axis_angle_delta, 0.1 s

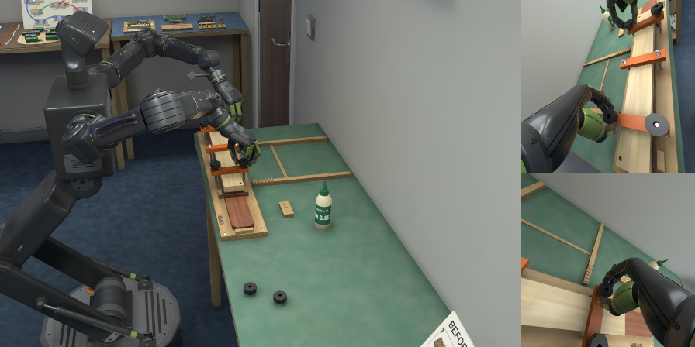R 491 -163 105, 0 0 -100, 97 -23 0, 25, tips 15 27 124, 23 67 125, 6 67 125, -10 43 56, -22 42 51. L 495 159 105, 1 1 -100, -58 81 0, 24, tips 15 -28 124, 24 -67 125, 6 -67 125, -10 -43 56, -22 -41 51. Base. Camera 235 -1685 916, 17 86 -48, 98 -20 0

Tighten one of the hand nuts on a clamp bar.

right position: 0.0 0.0 -0.1; rotation: 0.00 0.00 -1.00 18.2; gripper: 0.9; thumb: 0.3 1.4 -0.4; index: -0.1 -0.7 -0.1; middle: 0.0 -0.4 -0.1; ring: 0.0 -0.1 0.0; little: 0.0 0.0 0.0
left position: 0.0 0.1 -0.1; rotation: -0.01 0.03 -1.00 21.0; gripper: 0.9; thumb: 0.1 -1.1 -0.3; index: -0.1 0.8 -0.2; middle: 0.0 0.7 -0.3; ring: 0.0 0.0 0.0; little: 0.1 0.0 0.0
base: 0.0 0.0 0.0
